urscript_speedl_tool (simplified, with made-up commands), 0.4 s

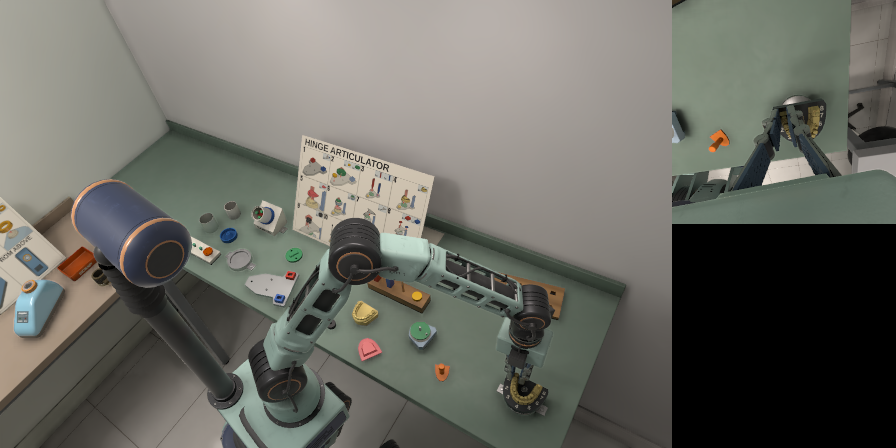R 216 1119 495, 0 100 0, 86 0 -51, 13. Base. Camera 1191, -13 73 67, 98 18 0

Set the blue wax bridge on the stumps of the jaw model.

speedl(in_tool([0.000, 0.000, -0.004, 0.00, 0.00, 0.00]), a=5)
rq_move(204)
set_base([0.000, 0.000, 0.000])
